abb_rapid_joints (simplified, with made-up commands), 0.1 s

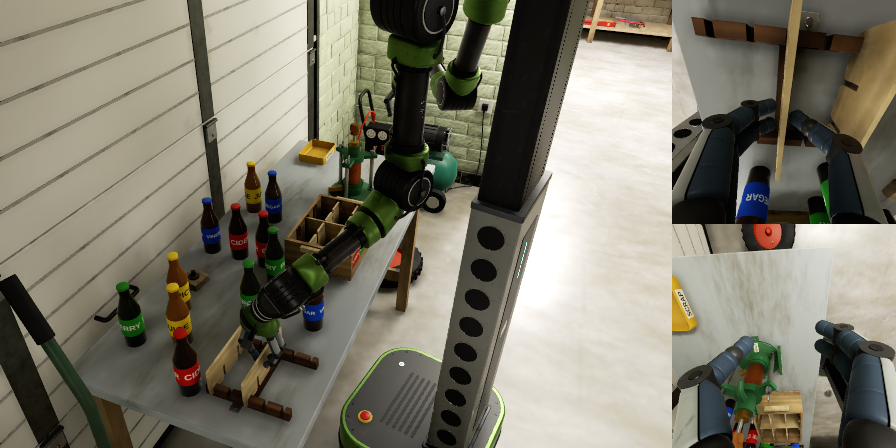R joints 52 15 81 36 -80 113, 446 -579 243, 0 0 -100, -97 -24 0, 68, tips 0 -43 145, 12 42 147, -12 42 147. L joints 71 -9 81 42 -57 101, 245 511 78, 1 0 -100, 98 20 0, 14, tips 0 15 146, 12 -16 146, -12 -16 146. Torso joints 837. Base. Camera -341 1167 1040, 43 -71 -56, -85 -53 2
T_ROB_R: MoveAbsJ [51.6,15.0,81.5,36.3,-79.6,113.4], v10, fine, tool0;
T_ROB_R: g_MoveTo 67.9;
T_ROB_R: Set_thumb [0.0,-42.9,145.4];
T_ROB_R: Set_index [11.5,42.1,146.9];
T_ROB_R: Set_middle [-11.5,42.1,146.9];
T_ROB_L: MoveAbsJ [71.5,-9.1,81.0,41.9,-57.1,101.3], v10, fine, tool0;
T_ROB_L: g_MoveTo 13.6;
T_ROB_L: Set_thumb [0.0,14.9,145.8];
T_ROB_L: Set_index [11.5,-16.2,146.4];
T_ROB_L: Set_middle [-11.5,-15.5,146.5];
Set_torso [836.7];
Set_base [0.0,0.0,0.0];

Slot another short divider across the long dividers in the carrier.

T_ROB_R: g_MoveTo 68.0;
T_ROB_R: Set_thumb [0.0,-43.2,145.4];
T_ROB_R: Set_index [11.5,42.5,146.9];
T_ROB_R: Set_middle [-11.5,42.5,146.9];
T_ROB_L: MoveAbsJ [71.6,-8.8,79.5,42.6,-56.1,100.1], v60, fine, tool0;
T_ROB_L: g_MoveTo 4.1;
T_ROB_L: Set_thumb [0.0,8.9,145.8];
T_ROB_L: Set_index [11.5,-13.0,146.3];
T_ROB_L: Set_middle [-11.5,-10.5,146.5];
Set_base [0.1,0.0,0.0];
